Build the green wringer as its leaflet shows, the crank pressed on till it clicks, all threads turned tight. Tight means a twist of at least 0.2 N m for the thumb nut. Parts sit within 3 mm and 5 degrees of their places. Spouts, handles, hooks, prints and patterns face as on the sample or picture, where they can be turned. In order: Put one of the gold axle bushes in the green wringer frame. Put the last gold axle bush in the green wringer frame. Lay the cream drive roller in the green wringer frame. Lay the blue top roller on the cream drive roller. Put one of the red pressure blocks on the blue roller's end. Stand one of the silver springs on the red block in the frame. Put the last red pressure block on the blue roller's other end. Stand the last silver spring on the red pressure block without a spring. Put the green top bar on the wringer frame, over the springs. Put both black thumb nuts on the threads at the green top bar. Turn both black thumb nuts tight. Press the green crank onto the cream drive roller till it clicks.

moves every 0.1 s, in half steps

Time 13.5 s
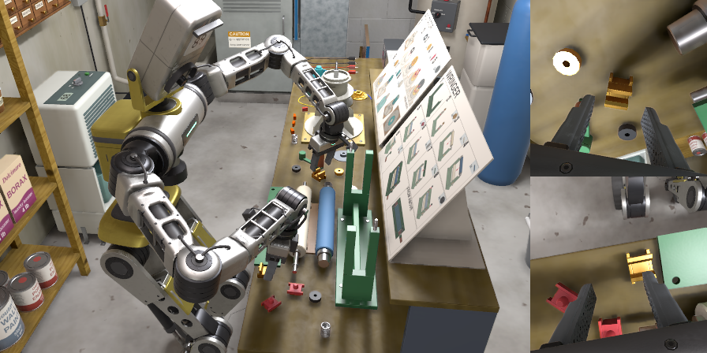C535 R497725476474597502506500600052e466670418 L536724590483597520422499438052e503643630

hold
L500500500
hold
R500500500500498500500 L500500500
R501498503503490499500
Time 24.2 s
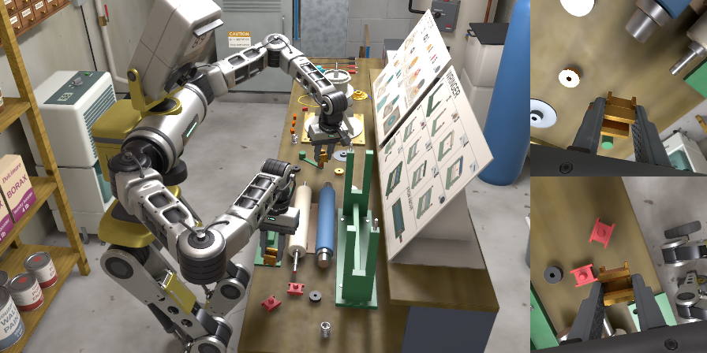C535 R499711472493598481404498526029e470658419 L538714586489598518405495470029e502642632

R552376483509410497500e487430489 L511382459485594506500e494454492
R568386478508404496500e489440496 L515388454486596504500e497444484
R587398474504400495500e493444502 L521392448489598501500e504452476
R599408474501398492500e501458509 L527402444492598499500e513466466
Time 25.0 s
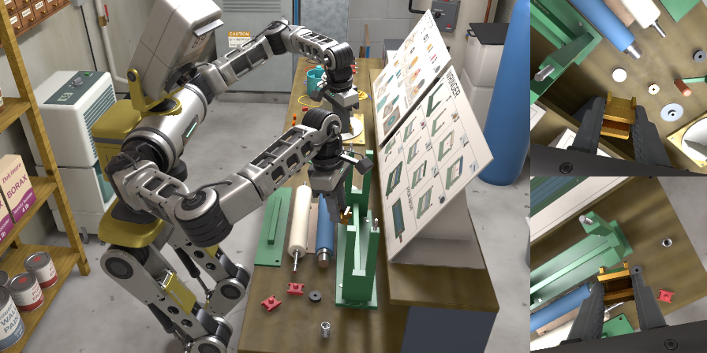C535 R537671463520598494459503409029e472639423 L548673561510599507457498590029e506626618

R578476488492442491500 L546468406500582481500e522488438
R549486493494464494500 L541480412500566481500
R524496497496482494500 L530490434499546485500
L518496458499528491500
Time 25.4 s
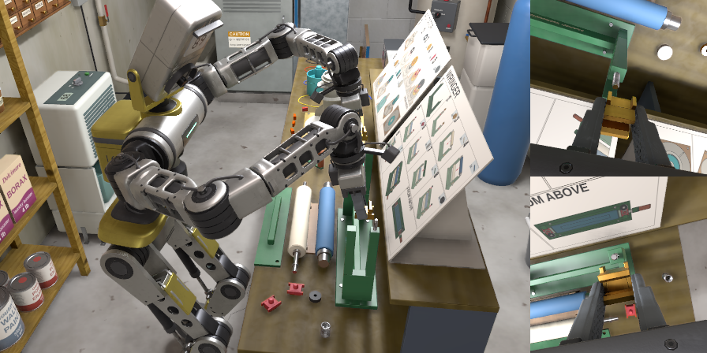C535 R549668461526596497489500401029e476638427 L557668542524597498508500600029e510625606

L509498480499512496500
L502500494501504498500
hold
R500500500 L499500502
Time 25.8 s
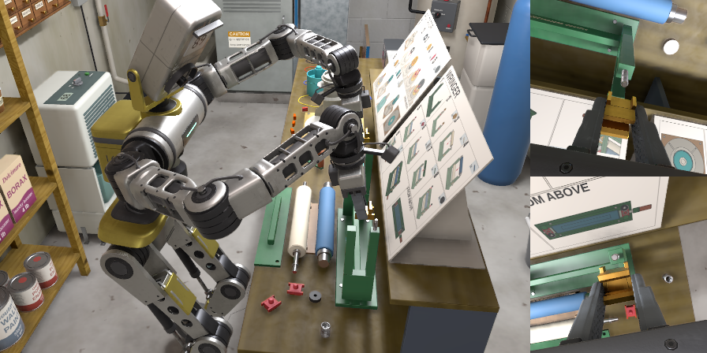C535 R549668461526596497489500401029e476638427 L558668540525597497511500599029e511625605

hold
hold
R500508500500500500509 L500506500500500500509
R500518500 L500516500
R501532498 L499532502
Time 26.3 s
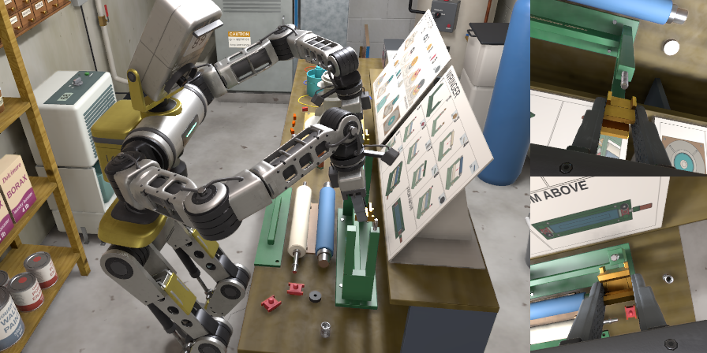C535 R549670461526596497489500401029e476639426 L558670540525597497511500599029e511626605

R501542498 L499542502499500497500
R501544498 L500544500
R500540500501500498500 L500540500499498496500
R502536501498500487500 L500534500499498485500
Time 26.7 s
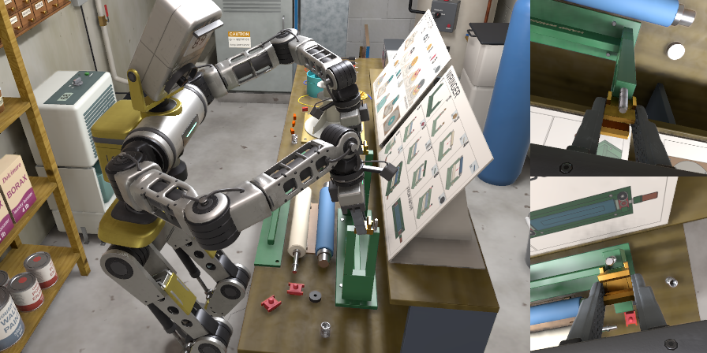C535 R549679461527596497489500401029e475643425 L558679540527596497511500599029e512630607

R503532499497500470500 L504534501497500470500
R505522497494500448500 L506524502496500448500
R505518497492500434500 L506522502494498435500
R503522499494500435500 L502522501493500437500
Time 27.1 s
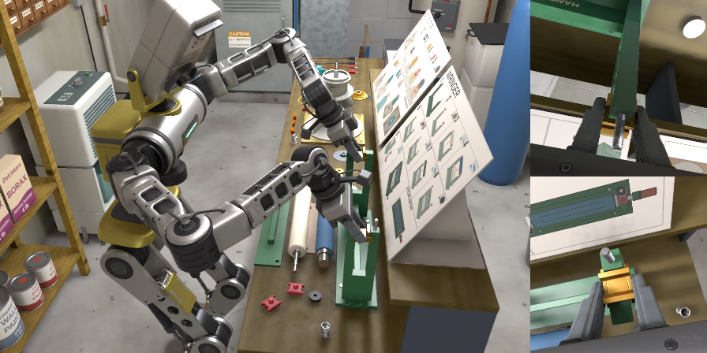C535 R550684460559581493489499401029e465650416 L559684540559580494511500599029e510631613

R503532499495500446500 L500530500495500446500
R500550500497500465500 L498548499495500465500
R497564501499500483500 L498566499497500482500e514534490
R497574501500500494500 L500576500
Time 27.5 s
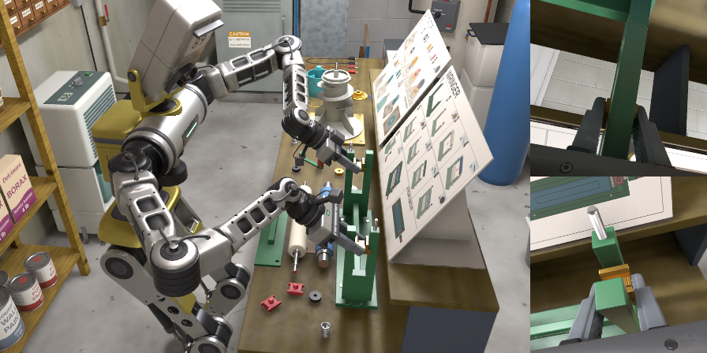C535 R550692460579561491489500401029e458659412 L559692540579561491511500599029e512638613

R498578499 L498576499
R498570499e503524505 L498566499
R498552499e501514503 L498550499
R498530499 L499530502
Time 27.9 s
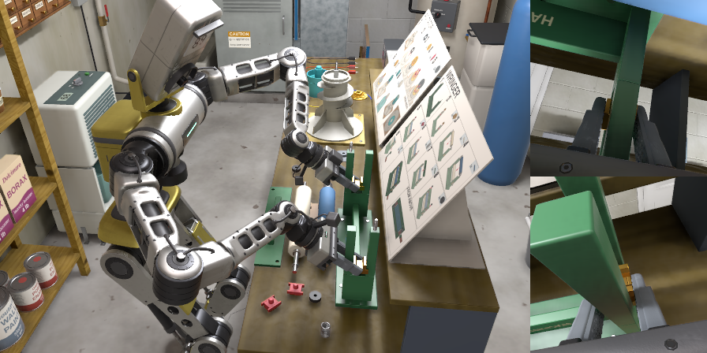C535 R550708460580560491489500401029e458664412 L559708540580560491511500599029e514646610

R500516500 L499516502
hold
hold
hold
R500500500500500500500
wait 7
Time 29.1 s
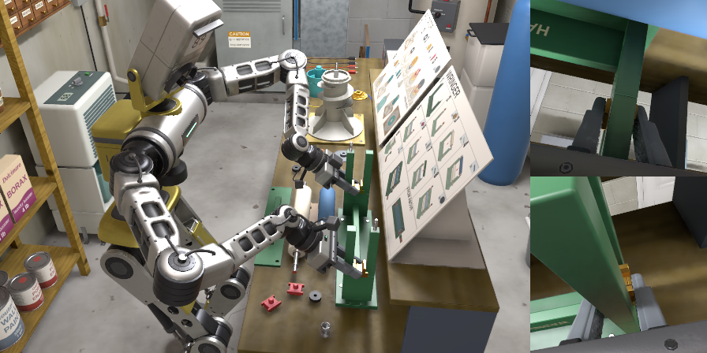C535 R550710460580560491489500401029e459665412 L559710540579560491511500599029e515647610

R500500500500500500519 L498500499500500500531
hold
hold
hold
hold
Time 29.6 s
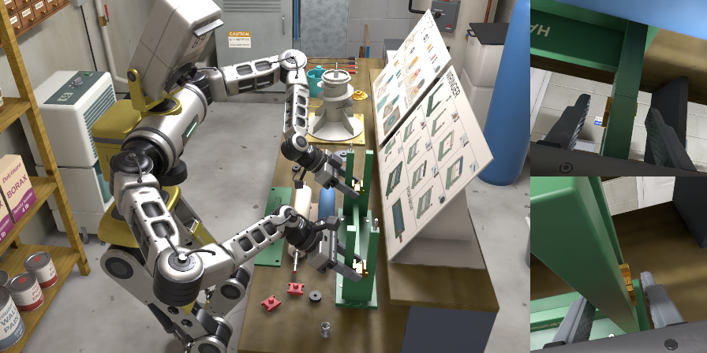C535 R550710460580560491489500401048e459665412 L559710540579560491511500599060e515647610

R496498501 L497496501
R489494501 L491492501
R476484503 L476484503497498501500
R465474505504502501500 L463478503494494504500
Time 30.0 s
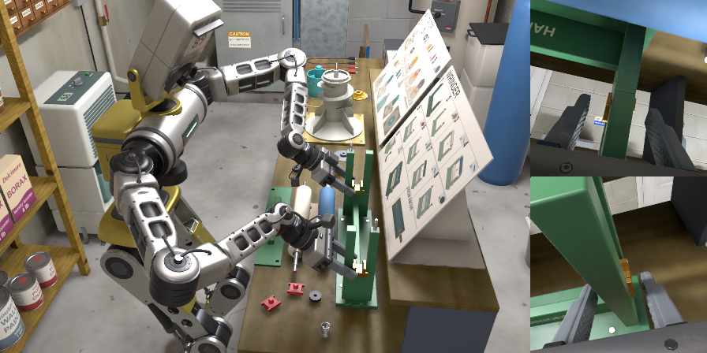C535 R546708461580560491489500401048e457664412 L555708540579561491510501600060e514646611

R452468505512508502500 L452478499487486513500
R445470507526516504500 L444486492478476522500
R446484505543528510500 L442500485466464533500
R448500504558538515500 L443514481458452543500
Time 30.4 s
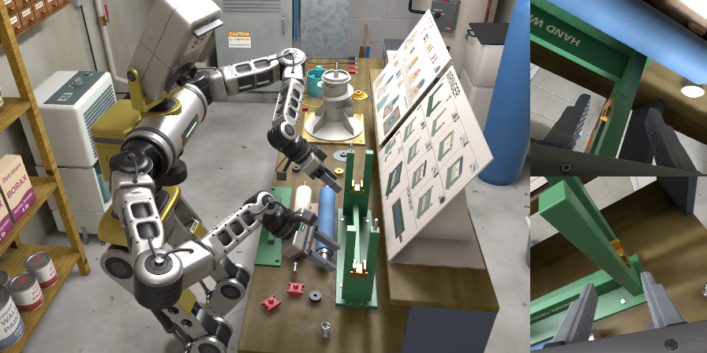C535 R535703462575566494473523407048e451662408 L543706538567574494486521597060e514646611

R449514500568548518500 L445522480459442548500
R450524498573554520500 L445524480463438549500
R449532494572556524500 L445528480467434548500
R448536491569560527500 L447530481472430548500e507528479
